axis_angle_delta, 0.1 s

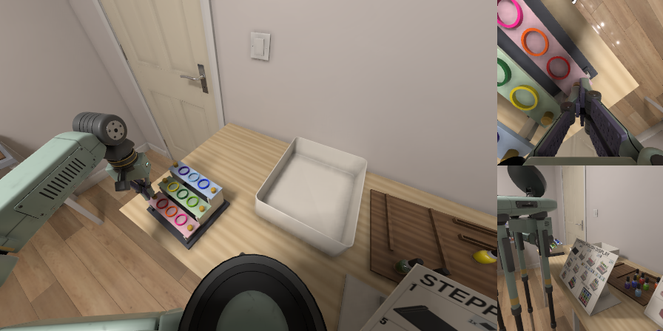R 530 346 890, -1 1 -100, -29 96 1, 0. Base. Camera 236 4 1348, 69 3 -73, 5 -100 0

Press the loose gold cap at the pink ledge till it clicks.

position: 0.0 0.0 0.0; rotation: 0.82 0.23 -0.53 0.1
base: 0.0 0.0 0.0
